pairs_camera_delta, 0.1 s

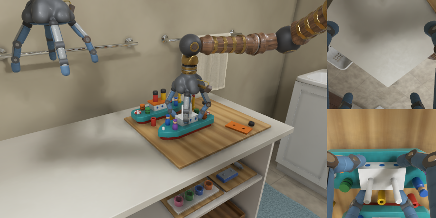R 99 22 951, 0 91 41, -99 -7 16, 87, tips 0 -53 178, 52 0 178, 0 53 178, -53 0 179. L -317 -142 682, 0 91 41, 85 -22 48, 195, tips 0 110 179, 110 0 179, 0 -110 179, -110 0 179. Camera 501, 0 -91 -42

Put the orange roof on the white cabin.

R: position x=+0 y=-32 z=-15 rotation rx=+0.0 ry=-0.4 rz=-0.3 thumb thumb_x=+0 thumb_y=+0 thumb_z=+0 index index_x=+0 index_y=+0 index_z=+0 middle middle_x=+0 middle_y=+0 middle_z=+1 ring ring_x=-1 ring_y=+0 ring_z=+0 | L: position x=+0 y=+0 z=+0 rotation rx=+0.0 ry=-0.1 rz=+0.0
